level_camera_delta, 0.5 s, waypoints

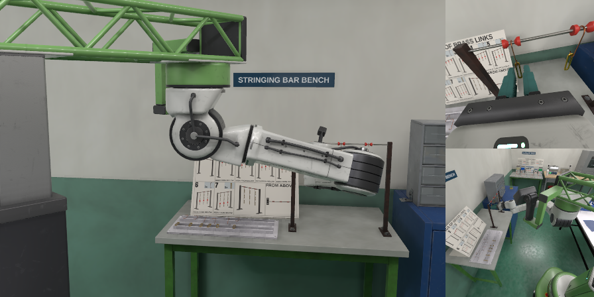R 320 270 1545, 14 26 96, 99 0 -15, 18. Base. Camera 1337, 0 14 99, 100 0 0

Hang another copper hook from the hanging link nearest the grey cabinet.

R493500479 B500500500
